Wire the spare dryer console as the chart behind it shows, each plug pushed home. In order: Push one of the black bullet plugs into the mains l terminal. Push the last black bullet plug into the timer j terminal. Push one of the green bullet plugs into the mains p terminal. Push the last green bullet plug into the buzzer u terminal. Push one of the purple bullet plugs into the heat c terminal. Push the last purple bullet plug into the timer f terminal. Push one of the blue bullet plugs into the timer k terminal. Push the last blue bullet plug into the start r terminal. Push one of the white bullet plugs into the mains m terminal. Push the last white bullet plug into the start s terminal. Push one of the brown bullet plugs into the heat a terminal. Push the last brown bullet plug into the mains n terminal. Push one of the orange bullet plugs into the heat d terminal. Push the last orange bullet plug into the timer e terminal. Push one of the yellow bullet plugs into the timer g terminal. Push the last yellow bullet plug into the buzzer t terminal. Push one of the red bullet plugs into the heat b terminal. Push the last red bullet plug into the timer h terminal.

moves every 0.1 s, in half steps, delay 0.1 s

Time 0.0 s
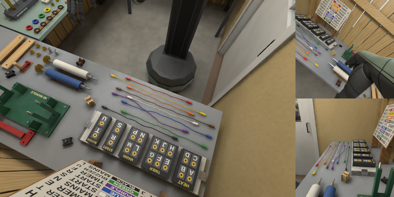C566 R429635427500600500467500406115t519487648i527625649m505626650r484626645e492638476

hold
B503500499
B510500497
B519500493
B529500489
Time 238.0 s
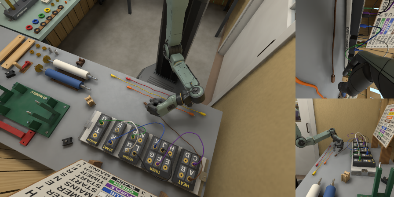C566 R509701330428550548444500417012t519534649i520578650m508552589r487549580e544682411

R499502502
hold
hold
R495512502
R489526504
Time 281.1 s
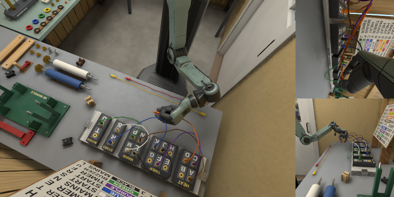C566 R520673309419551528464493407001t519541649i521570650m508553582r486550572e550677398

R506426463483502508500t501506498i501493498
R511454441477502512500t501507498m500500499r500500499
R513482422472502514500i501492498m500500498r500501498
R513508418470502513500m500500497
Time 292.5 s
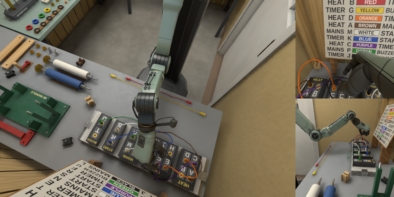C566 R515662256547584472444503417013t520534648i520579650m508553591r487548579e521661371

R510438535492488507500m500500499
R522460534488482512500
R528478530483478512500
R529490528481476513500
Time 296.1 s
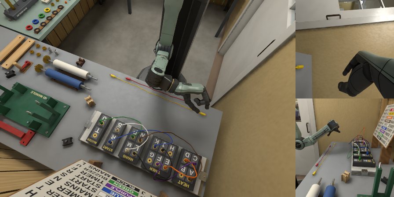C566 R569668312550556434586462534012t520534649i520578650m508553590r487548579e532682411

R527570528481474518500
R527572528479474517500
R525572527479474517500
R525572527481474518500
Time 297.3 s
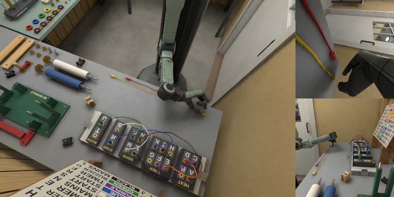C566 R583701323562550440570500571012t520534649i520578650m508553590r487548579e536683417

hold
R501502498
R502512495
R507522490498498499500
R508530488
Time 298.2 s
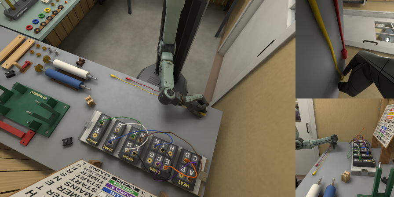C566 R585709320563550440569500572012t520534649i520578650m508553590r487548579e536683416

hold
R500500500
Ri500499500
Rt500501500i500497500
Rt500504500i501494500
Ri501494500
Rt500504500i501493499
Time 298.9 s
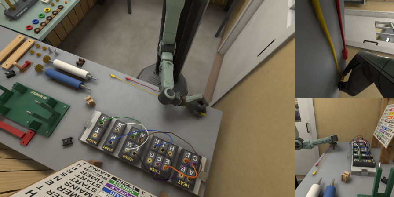C566 R585709320563550440569500572008t520537649i521575651m508553590r487548579e536683416

Rt500504500i501493499
Rt500504500i501493500
Rt500504500i501496500
Rt500502499i501496498m500500499
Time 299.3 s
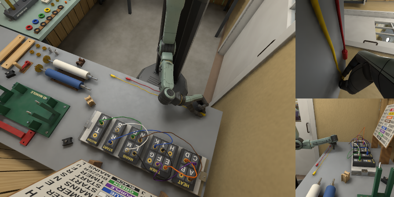C566 R585709320563550440569500572003t520540649i521571651m508553590r487548579e536683416

Rt500505498i501494497m500499496r500500497
Ri501493497r500500496
Rt500506498i501492498m500500496
Rm500500496r500500497
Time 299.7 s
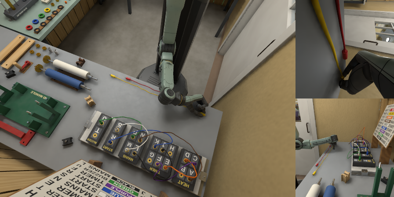C566 R585709320563550440569500572001t520541648i521571650m508552586r487548576e536683416

Rm500500496r500500497
Rt501505499m500500496r500500497
Rm500500496r500501497
hold
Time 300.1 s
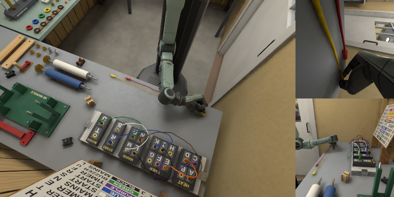C566 R585709320563550440569500572001t520541648i521570650m508553581r487549572e536683416

R498498499m500501497r500501497
R498494499
R501484498t500505499i501494498r500501498
R502474501t500503500i501496499m500500501r500501500
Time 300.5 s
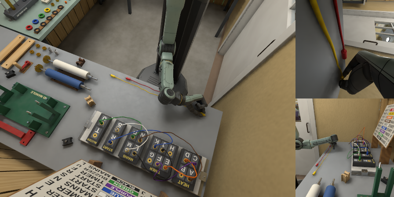C566 R585708320562550440569500572002t520541648i521570650m508554578r486550570e536683415

R502456501500506500500m500499502r500500502
R502440501502512501500t500504499m500499503
R503426503502522501500r500499502
R505416504503530499500
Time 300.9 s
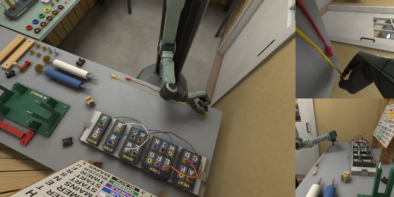C566 R585695320556551434576500565002t520541649i522570650m508552581r487550572e537683418

R503414503505532498500
R500416500505534498500i500495498r500500501
R495430496505536498500t500505499i500494498r500501500
R490446493505536498500m500500499r500501499
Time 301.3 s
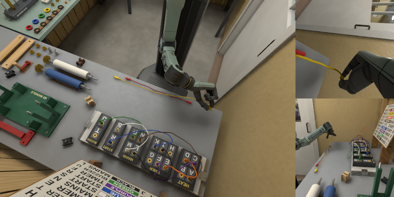C566 R584677319537554424591497542002t520541649i521570650m508553581r487550572e537684422

R481464489503536497500t501506498i501493498m500501498r500501498
R474478484504536495500
R469490482504534495500m500501498r500500498
R468496479502534495500t500504499i500495499m500500499r500500499
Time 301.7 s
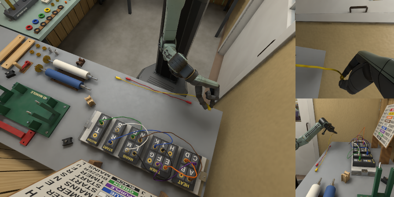C566 R577671315514557419599493513002t520541648i521570650m508554579r486550570e538684426

R466500478502536495500t500505499i501495499
R465500480502536495500i501494498m500499500r500500501
R465500480502536495500t500506499i501493498
R466500478501536494500r500501500
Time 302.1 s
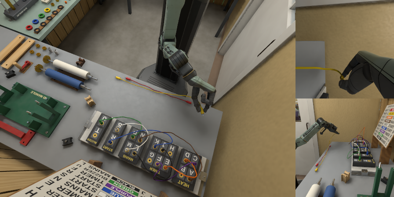C566 R568671310495559419598488485002t520541649i521569650m508553579r486550571e538684430

R466500478501536494500m500500499r500500499
R466500478501536494500
R468500479498536495500
R468500479498536495500
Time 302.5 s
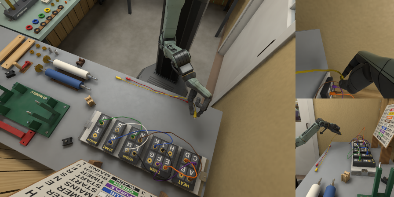C566 R560672306476560424589483458001t520541649i521570650m508553578r487551569e538685432

R466500478496536494500
R467500476496536494500
R467500476495536496500
R467500476495536498500
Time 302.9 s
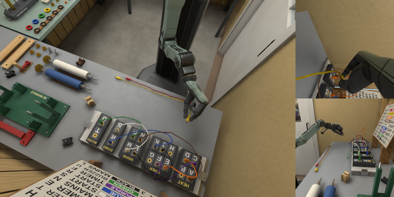C566 R551671301458559431574478436001t520541649i521569650m508553578r487551569e538685431

R466502478493536497500
R466502478493536497500
R467500476493536497500
R468502474493536497500
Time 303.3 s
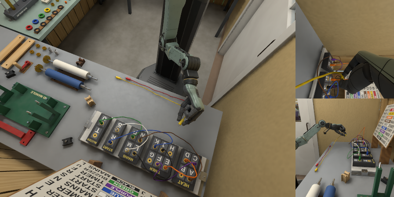C566 R543671296443557442553471420001t520541649i521569650m508553578r487551569e539684427

R467502476494536499500
R465500475493536501500
R465502475493536501500
R465502475491536500500
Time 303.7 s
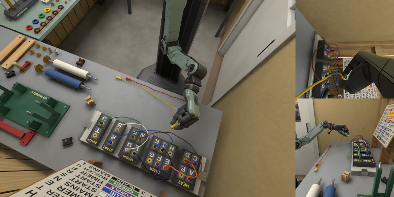C566 R536671292430555454532467411001t520541649i521569650m508553578r487551569e542683419

R466502474492536503500
R468504474492536503500
R469510477492536503500
R472518479494536504500
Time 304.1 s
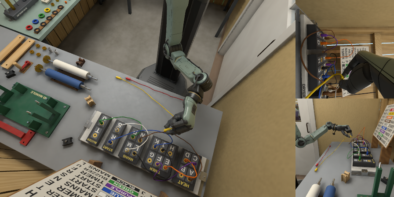C566 R528672287419552472507461408001t520541649i521569650m508553578r487551569e545681409

R480526482493536506500
R487536485493536506500
R493546490496536505500
R499552493496536505500
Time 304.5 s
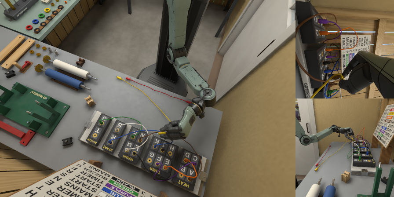C566 R524680285412547493483457411001t520541649i521569650m508553578r487551569e550677398

R501554494496532505500
R501550494496528505500
R499540493498520504500
R499530493500512500500
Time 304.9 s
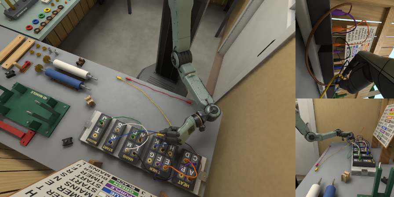C566 R524690284411544511467453418001t520541649i521569650m508553578r487551569e555671386

R498520495
R497512497
hold
Rt500504499i501495499m500500501r500500501
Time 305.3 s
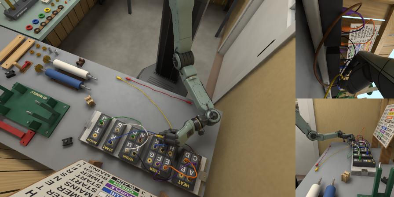C566 R523693283411544513465453419001t520541649i521569650m508553578r487551569e555670384

R501500498m500500502r500500502
Rm500500503r500499503
Rt500505499
hold
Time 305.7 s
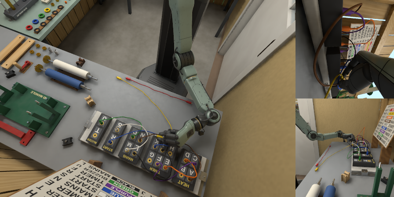C566 R523693283411544513465453419002t520541649i522570651m508553581r487550572e555670384

R498502499498498499500
R498504499499498497500t500504499m500500502r500500501
R498504499499498497500i500495499r500500502
R498504499499498497500m500499503
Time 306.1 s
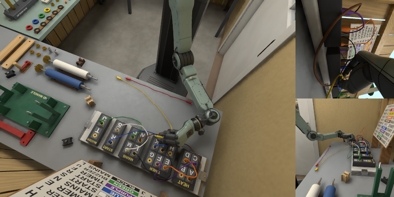C566 R523694283412546511466453419002t519541649i521570651m508553582r487550573e555670384

R499504497499498497500t501503500i500496499r500500502
R499506497499500497500m500500502
R498506499499500497500m500500502r500499502
R498506499t502504499i501495499
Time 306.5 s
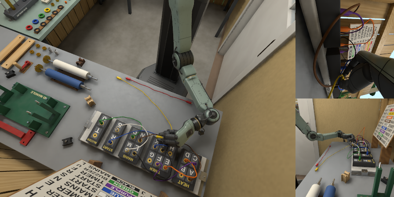C566 R523694282413547510465452419002t518541649i521570651m508552585r487549575e554671385

hold
Rm500500501r500500501
hold
hold
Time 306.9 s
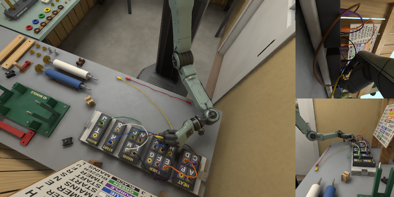C566 R523694282413548510465452419001t518541649i521570651m508552586r487549577e554671385

R499500502t502505499i501493498
R501496503501500498500t503509498i502488497m500500499r500500499
R501484507t503515496i503483495m500500497r500500497
R502468510498500495500t502513496i502486495m500500496
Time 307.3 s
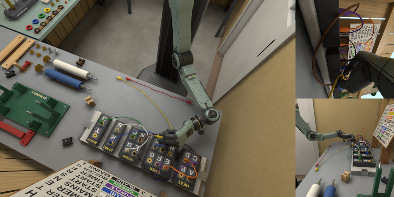C566 R523693283413548510465453419000t519541649i522569651m508552585r487549576e554671386

R504446511497498488500t501510498i501490497m500500496r500500497
R502428510496498479500t501511497i501489496m500500496r500501497
R498416505493498471500t502513497i502487496m500500496r500501497
R496412500492498468500t502514496i502485495m500500496r500501497
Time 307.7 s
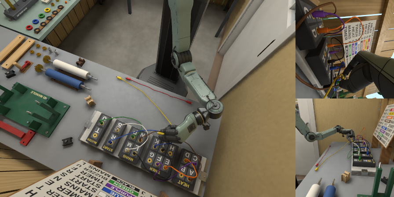C566 R524679285422562506459456420000t518541649i521569651m508552580r487550572e553672388

R491420496493500466500t503516495i503484494m500500497r500501497
R489436491492500464500t502517495i503483494m500501497r500501497
R485454484492498464500t502519494i503481493
R482472481493498466500t503518494m500501498r500501498
